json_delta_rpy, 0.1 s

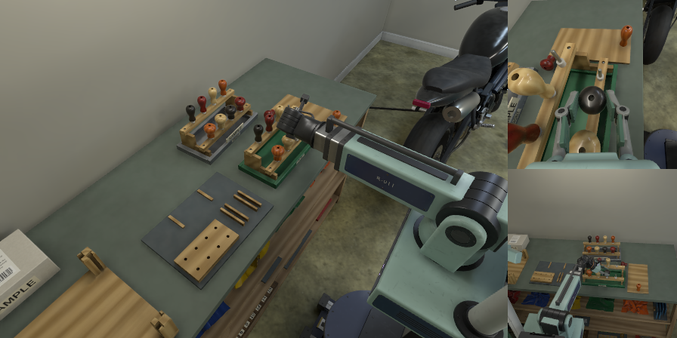R 601 -224 986, 22 -70 -68, -97 -22 -9, 45. Base. Camera 210 593 1732, 40 -55 -74, -81 -58 -1

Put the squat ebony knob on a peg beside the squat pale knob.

{"arm": {"position": {"x": -0.1, "y": 0.0, "z": -2.4}, "grip": 0.36}}
